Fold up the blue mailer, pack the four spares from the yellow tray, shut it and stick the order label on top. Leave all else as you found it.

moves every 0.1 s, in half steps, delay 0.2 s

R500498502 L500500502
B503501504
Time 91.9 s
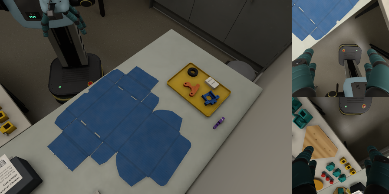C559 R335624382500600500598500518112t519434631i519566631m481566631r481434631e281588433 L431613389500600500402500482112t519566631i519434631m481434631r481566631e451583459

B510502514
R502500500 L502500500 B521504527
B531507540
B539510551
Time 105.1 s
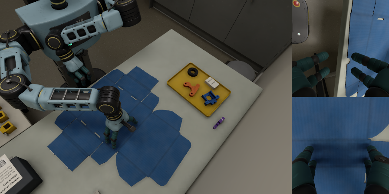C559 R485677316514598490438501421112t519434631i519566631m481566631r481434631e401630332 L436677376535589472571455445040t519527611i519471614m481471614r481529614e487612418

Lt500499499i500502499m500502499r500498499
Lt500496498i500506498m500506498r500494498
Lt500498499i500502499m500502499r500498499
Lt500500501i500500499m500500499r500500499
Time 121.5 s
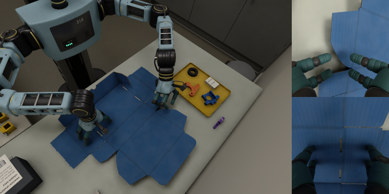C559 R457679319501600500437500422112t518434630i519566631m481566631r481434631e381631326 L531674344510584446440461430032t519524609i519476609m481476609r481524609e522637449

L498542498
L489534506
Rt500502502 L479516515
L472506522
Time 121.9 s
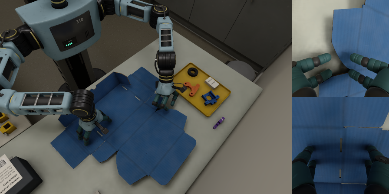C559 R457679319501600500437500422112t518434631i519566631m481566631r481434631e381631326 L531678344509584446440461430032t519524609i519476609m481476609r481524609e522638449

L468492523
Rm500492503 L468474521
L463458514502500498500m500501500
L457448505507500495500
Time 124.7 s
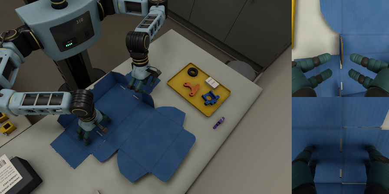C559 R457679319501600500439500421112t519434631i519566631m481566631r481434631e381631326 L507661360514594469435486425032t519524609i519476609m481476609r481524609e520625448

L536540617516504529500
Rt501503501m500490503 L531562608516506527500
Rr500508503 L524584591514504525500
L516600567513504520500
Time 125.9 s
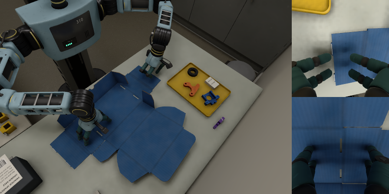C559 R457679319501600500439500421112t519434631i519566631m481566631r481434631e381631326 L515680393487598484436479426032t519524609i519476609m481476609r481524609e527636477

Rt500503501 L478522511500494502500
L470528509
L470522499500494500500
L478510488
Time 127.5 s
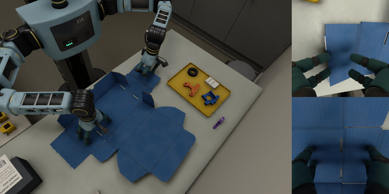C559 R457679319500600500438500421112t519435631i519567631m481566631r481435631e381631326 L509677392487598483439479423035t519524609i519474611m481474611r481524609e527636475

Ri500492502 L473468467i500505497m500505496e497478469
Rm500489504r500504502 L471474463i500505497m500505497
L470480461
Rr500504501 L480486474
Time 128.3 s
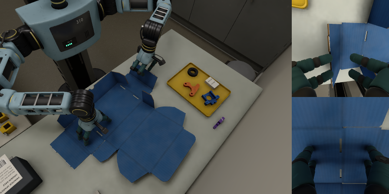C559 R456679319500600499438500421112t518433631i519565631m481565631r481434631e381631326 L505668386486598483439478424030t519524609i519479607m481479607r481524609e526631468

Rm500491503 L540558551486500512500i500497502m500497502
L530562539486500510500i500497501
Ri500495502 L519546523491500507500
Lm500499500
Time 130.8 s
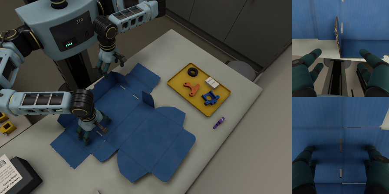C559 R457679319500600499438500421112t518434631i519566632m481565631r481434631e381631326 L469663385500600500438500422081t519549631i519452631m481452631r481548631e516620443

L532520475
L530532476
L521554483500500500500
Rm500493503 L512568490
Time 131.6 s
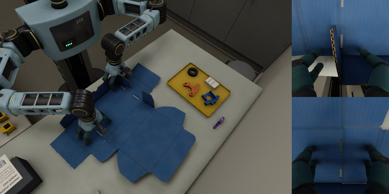C559 R457679319501600500438500421112t518434631i519566631m481566631r481434631e381631326 L475677380499600500437499422081t519549631i519452631m481452631r481548631e518627443

Rm500494502 Li500500501
hold
hold
R500478498t500513500i500487500m500486500r500513500
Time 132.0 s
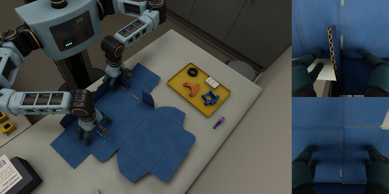C559 R457679319501600499438500421112t519434631i519566631m481566631r481434631e381631326 L475679380501600499437499422081t519549631i519451630m481452631r481549631e518627443

R498438500502508500500i500488500m500488500r500512500 Li500500502
R486408502500518500500t499511500i500489500m500489500 Lt500500501r500499500
R469402505500528500500t500510499i500491499m500491499r500509499
R454426507500538500500t500511496i500490499m500490499r500510499
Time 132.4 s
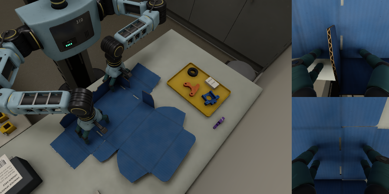C559 R456675319500600500437500423094t519446631i519556632m481555632r481444632e381630326 L474679380501600499438500422082t518548631i519451630m481452631r481549631e518627443

R446454506500544500500t500512492i500490497m500490496r500511497
R442474507500548500500t500517484i500489490m500489489r500511490
R440482507500548502500t500515484i500485484m500483482r500515484 Li500501501
R440486507502550502500t499512487i500485483m500485484r500515483
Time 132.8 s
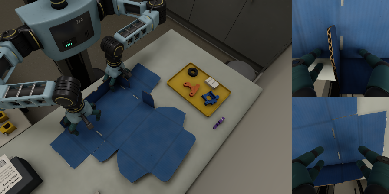C559 R449663320501600500422501437070t519459626i519545630m481545630r481455630e376626326 L474679380501600499438500422081t518548631i519451631m481452631r481548631e518626443

R440490507502548502500t500507492i500488487m500488488r500512487
R442492507502548500500t500502497i500491491m500492492r500509491 Li500502501r500501500
R442498505502548500500t500502498i500497496m500497496r500503496
R449512504502544502500i500497497m500498497r500503497 Lt501501500
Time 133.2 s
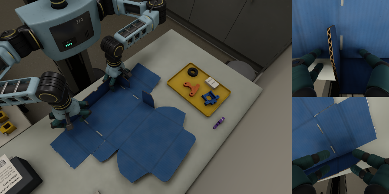C559 R440661320501600500409501458040t518474611i519530614m481529614r481470614e367626326 L474679380501600499438500422081t518548631i519451631m481452631r481548631e518626443

R457528503502538502500t500503499i500496499m500497499r500504499
R473544502500526502500t500508496i500489495m500489495r500511495
R488554500500516500500t500500501i500499500m500499500r500501500
R498560498t500498501i500502500r500498500 Lt501502501
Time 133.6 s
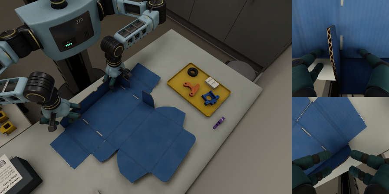C559 R432662321501600500402501481033t519476609i519525610m481525609r481475610e358628327 L474679380501600499438500422081t519548631i519451631m481452631r481549631e518626443

R503564496 Li500503502
R507564497m500503501e498510500
R507560497e498510500 L502520500
R504544499
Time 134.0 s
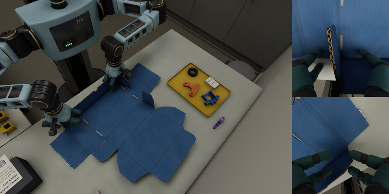C559 R430673321501600500401501488031t519476609i519524609m481523609r481477609e355631327 L474679380501600499437499422081t519548632i519451631m481452631r481549631e518626443

hold
Lt500502500i500503501
R502504500
hold
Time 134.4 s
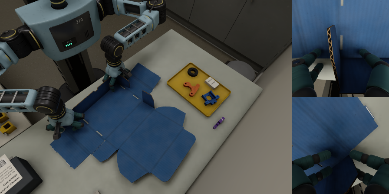C559 R431679320501600500401501488032t519476609i519524609m481524609r481476609e355632327 L474679380501600499437500422081t519548632i519451632m481452631r481549631e518626443

Lt501502499
hold
hold
R502500498 Li500503501r500500501
R504500499
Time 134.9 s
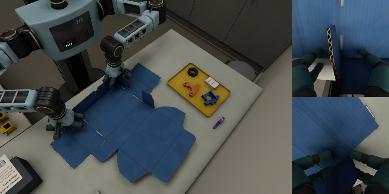C559 R431679320501600500401501488032t519476609i519524609m481524609r481476609e355632327 L474679380501600499437500422081t519548631i519451631m481452631r481549631e518626442

hold
hold
Lt500503501i500504501r500499500
hold
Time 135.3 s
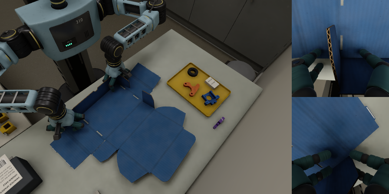C559 R431679320501600500401501488032t519476609i519524609m481524609r481476609e355632327 L474679380501600499437500422081t519548631i519451631m481452631r481549632e518626442

Lr500499499
Lr500500499
R509502495500492502500
R524506490500476502500
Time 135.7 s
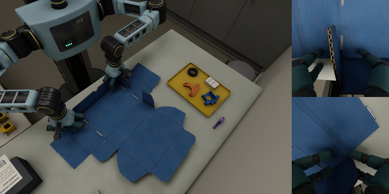C559 R431679320501600500401501488032t519476609i519524609m481524609r481476609e355632327 L475679380501600499438500422081t518549631i519451631m481452631r481548632e518627443

R537508484500462502500
R547506483500454502500 Lt501502500
R553502488500450500500
R555502497500448500500
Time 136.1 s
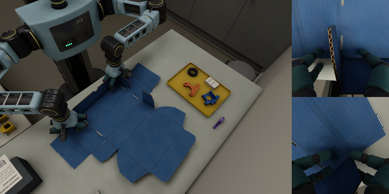C559 R434680318500600500403500475032t519476609i519524609m481524609r481476609e358632326 L475679380501600499438500422081t518549631i519451631m481452631r481548631e518627443

R558502505500448500500
R557502513500448500500
R555500521500448500500
R554500527500448500500
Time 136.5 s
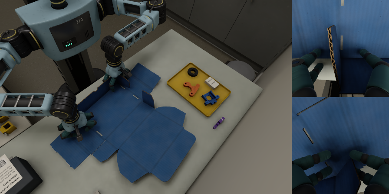C559 R443680318499600500414499449032t519476609i519524609m481525609r481476609e367632325 L475679380501600499438500422081t519549631i519451631m481452631r481548631e518627443

R553500537500454498500
R552502545500462498500
R546502554500474498500 Lr500501500
R539502561500486500500
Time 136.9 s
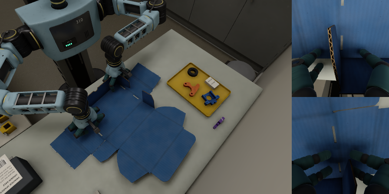C559 R452680322499600500431500427032t519476609i519524609m481525609r481476609e375632325 L475679380501600499438500422081t519549631i519451631m481452631r481548631e518627443

R528500565m500499499e530490505
R517500570
R506500566
R495500558
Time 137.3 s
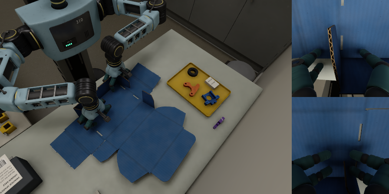C559 R457680331499600500438500422032t519476609i519524609m481525609r481476609e382632326 L475679380501600499438500422081t519549631i519451631m481452631r481549631e518626443

R491500545
R488500535
R496500497 Lt501502500
R507498442
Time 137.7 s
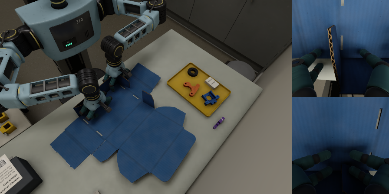C559 R457680341500600500438500422032t519476609i519524609m481525609r481476609e383631326 L475679380501600499438500422081t519549631i519451631m481452631r481549631e518626443

R512490397501500496500m500499500
R507478369502502490500m500499500 Lr500499500
R505466365501504480500
R512456372501506468500m500500501 Li500504502
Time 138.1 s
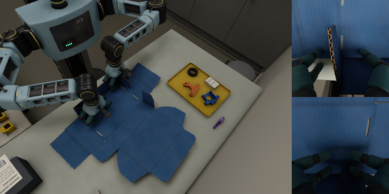C559 R458679332500600501438501422032t519476609i519524609m481524609r481476609e382631326 L475679380501600499437500422081t519549631i519451631m481452631r481549631e518626443

R529458383501506458500
R550470389500506451500
R568482391500508447500m500501500
R580494395500508447500
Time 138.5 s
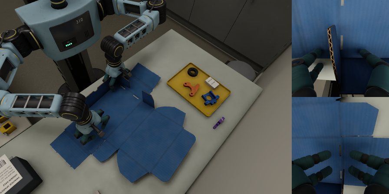C559 R461673313518598502437513424032t519476609i519524609m481524609r481476609e378631325 L475679380501600499437500422081t519549631i519451631m481452631r481548631e518626443

R585504396502508450500
R589520397501508454500
R577526413500506464500
R550522443 Li500504501
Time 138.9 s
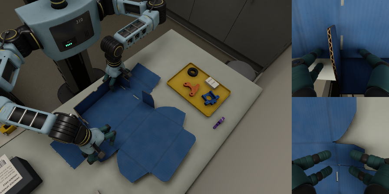C559 R472672298541591503439529426032t519476609i519524609m481524609r481476609e380635325 L475679380501600499437500422081t519549631i519451631m481452631r481548631e518626443

Lr500501500
hold
R505502497498502498500 Lt501501500
hold
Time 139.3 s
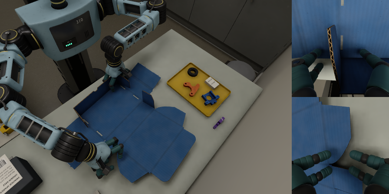C559 R482675287554584502443539428032t519476609i519524609m481524609r481476609e388638327 L475679380501600499437500422081t519549631i519451631m481452631r481549631e518626443

hold
R505520497
R507536497500502498500
R497536504
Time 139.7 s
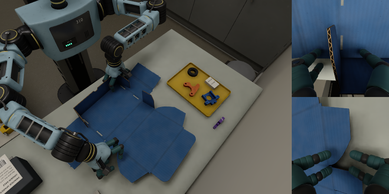C559 R482675287555584502443539428032t519476609i519524609m481524609r481476609e388639327 L474679380501600499437500422081t519549631i519451631m481452631r481549631e518626443

R486524512
R476510521e457496491
R472502524e453492492
R472484526e456492495 Lt500501501r500500501
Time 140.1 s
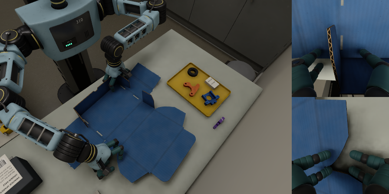C559 R482679287555583501442539428032t519476609i519524609m481524609r481476609e386641326 L474679380501600499437500422081t519549631i519451631m481452631r481549631e518626443

R477466529500500502500e466488497 Lt500501501
R483450540495500505500m500498499e472480498
R492446549491502509500e480472499 Li500507502r500499500
R499450557487502508500m500497499e484472499
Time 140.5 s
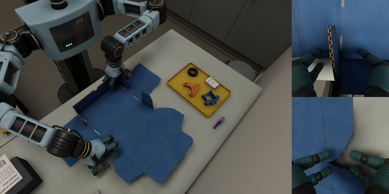C559 R477677291555583501443539428032t519476609i519524609m481526610r481476609e379640325 L475679380501600499437499422083t518549631i519449631m481452631r481549632e518626443

R506458564485502508500e492470501 Lt501501500r500499499
R513468571485502508500m500497498 Lt501498500i500507501m500504501r500498500
R519480574485502506500 Lt501494500i500511500m500510500r500493500
R527494571485502504500 Li500510501m500508501
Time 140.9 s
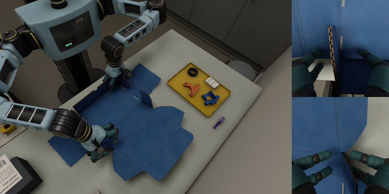C559 R476669300552585494441531426032t519476609i519524609m481525610r481476609e376635325 L475679380501600499437500422083t518549631i519450631m481452631r481548631e518626443

R532508568486502500500 Lt500495501i500509501m500503500r500496500
R537520559488502500500 Lt500497501i500507501m500498500
R538530551490502498500 Li500506501m500496500r500502500
R538538539492502499500m500499500 Lt500498501i500505501m500496500r500503500
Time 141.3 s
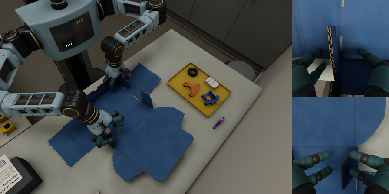C559 R480668311550585486439523424032t519476609i519524609m481524608r481476609e377633325 L475679380501600499437500422083t518548631i519449630m481459632r481543632e518627443

R536542530494502497500 Lr500503500
R529542521 Lt501499500i500504501m500497500r500503500
R518534513
R494498497499500504500m500500501
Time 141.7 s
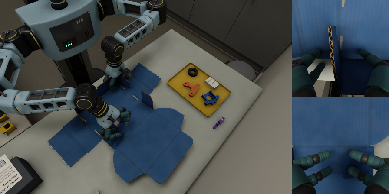C559 R486674317551584482438521424032t519476609i519524609m481523608r481476609e382634326 L475679380501600498437499422083t518549631i519449630m481455632r481545632e518627443

R471460481498498510500m500501501
R452450470500498522500 Li500503501
R445460467505496533500 Lm500499500r500501500
R442474468508496540500m500501501
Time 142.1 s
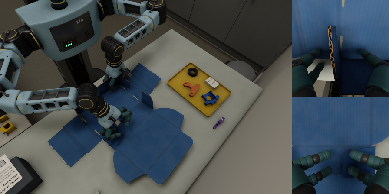C559 R485673316548585481438518424032t519476609i519524609m481523609r481476609e383634326 L475679380501600499437499422083t518549630i519449630m481454632r481546632e518627443

R442482470509496544500
R440484470509496544500m500501500
R444486473509496544500
R458488481507498532500
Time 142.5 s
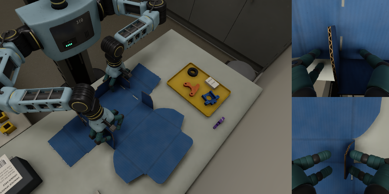C559 R475669311530594485437508423032t519476609i519524609m481524610r481476609e383630326 L475679380501600499437499422083t518549630i519449630m481453632r481547632e518627443

R477494490
R490498496501500508500
hold
hold
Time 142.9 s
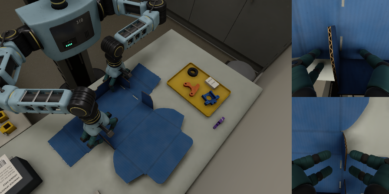C559 R468667308515598489437501422032t519476609i519524609m481524609r481476609e386627327 L475679380501600499437499422083t518549630i519449630m481453632r481547632e518627443

hold
R491500505500504502500
R483500507500508500500
R483500507500508500500
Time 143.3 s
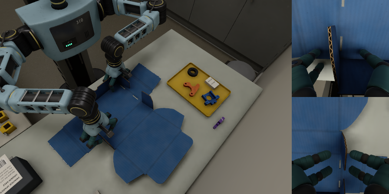C559 R468667308514598489437500422032t519476609i519524609m481524609r481476609e387627327 L475679380501600499437499422083t518549630i519449630m481453632r481547632e518627443

hold
R496500501
hold
hold
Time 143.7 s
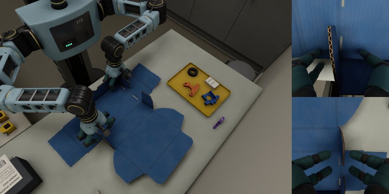C559 R466667309514598488434500425032t519476609i519524609m481524609r481476609e384627327 L475679380501600499437499422083t518549630i519449630m481453632r481547632e518627443

hold
Rt500506506i500496503m500496503r500504503
hold
Rt500507506i500495503m500495503r500505503
Rt500507506i500495503m500495503r500505503
Rt500507505i500495503m500495503r500505503
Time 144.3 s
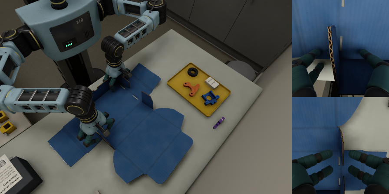C559 R465667309513598488434500425029t519478612i519523610m481523610r481477610e384627327 L475679380501600499437499422083t518549630i519449630m481453632r481547632e518627443

Rt500508505i500495503m500495503r500505503
Rt500507505i500495503m500495503r500505503
Rt500503505i500495502m500495502r500505502
Rt500498506i500495502m500496503r500504503
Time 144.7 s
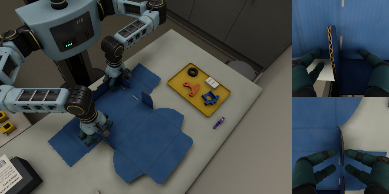C559 R465667309513598488434500425013t519488620i519517614m481517614r481483614e384627327 L475679380501600499437499422083t518549630i519449630m481453632r481547632e518627443

Rt500494506i500495502m500499503r500501503
Rt500493506i500495502m500501504r500499504
Ri500494502m500503504r500497504
Ri500494502m500503504r500497504
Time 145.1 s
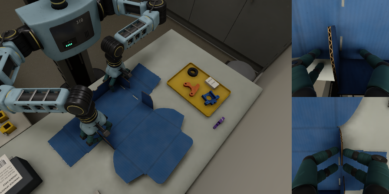C559 R465667309513598488434500425007t518488627i519511617m481513618r481488617e384627327 L475679380501600499437499422083t518549630i519449630m481453632r481547632e518627443

Rm500504504r500496504
Ri500499503m500504504r500496504
Rt500510499i500494501m500504503r500496503
Rt500513498i500491496m500504503r500496503
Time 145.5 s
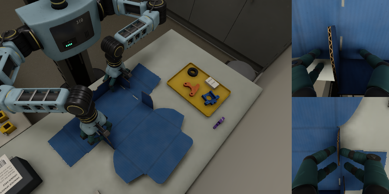C559 R465667309514598488434500425006t518483631i519505619m481516622r481484622e384627327 L475679380501600499437499422083t518549630i519449630m481453632r481547632e518627443

Rt500511498i500490494m500504503r500495503
Rt500513496i500488492m500504503
Rt500519493m500505503r500495503
Rt500521491m500505503r500496503
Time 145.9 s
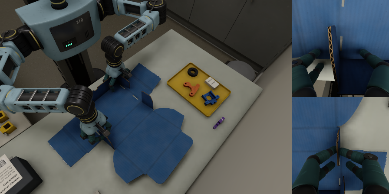C559 R465667309514598488434500425000t518489632i519503621m481521626r481480626e384627327 L475679380501600499437499422083t518549630i519449630m481453632r481547632e518627443

Rt500523488m500505503r500496503
Rt500523486m500505502r500496502
Rt501523486r500496502
hold
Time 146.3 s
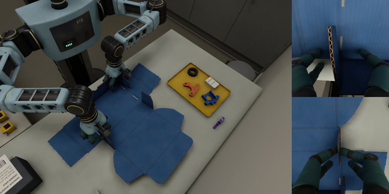C559 R466667309514598489434500425000t518492632i519505622m481526630r481474629e384627327 L475679380501600499437499422083t518549630i519449630m481453632r481547632e518627443

hold
R484498514498500500500
R467496527496500497500
R456500537495500495500
